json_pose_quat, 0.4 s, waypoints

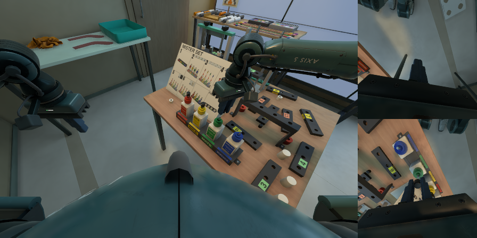R 428 -167 216, 1 0 -100, -35 94 0, 17. L 334 303 232, 1 0 -100, 0 100 0, 0. Base. Head 0 50. Camera 106 0 547, 64 0 -77, 0 -100 0
{"right": {"position": [0.428, -0.167, 0.216], "rotation": [0.005, -0.177, 0.984, 0.000], "gripper": 0.017}, "left": {"position": [0.334, 0.303, 0.232], "rotation": [0.004, 0.000, 1.000, 0.002], "gripper": 0.000}, "base": [0.000, 0.000, 0.000], "head": [0.001, 0.873]}

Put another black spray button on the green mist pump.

{"right": {"position": [0.427, -0.166, 0.208], "rotation": [0.002, -0.177, 0.984, -0.003], "gripper": 0.000}, "head": [0.001, 0.872]}
